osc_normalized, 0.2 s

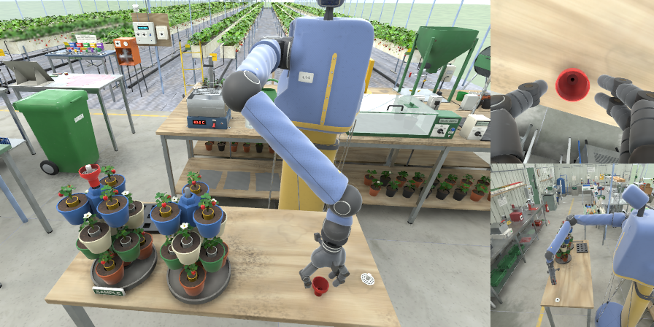R 763 158 74, -1 0 -100, -52 86 0, 74, tips 0 -49 176, 15 47 178, -15 47 178. Base. Camera 1351 80 895, -79 -28 -54, -33 94 1

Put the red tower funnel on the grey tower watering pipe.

[0.002, -0.001, -0.060, 0.000, 0.000, 0.000, 0.03, 0.000, 0.000, 0.000, 0.000, 0.000, 0.000, 0.000, 0.000, 0.000, 0.000, 0.000, 0.000]
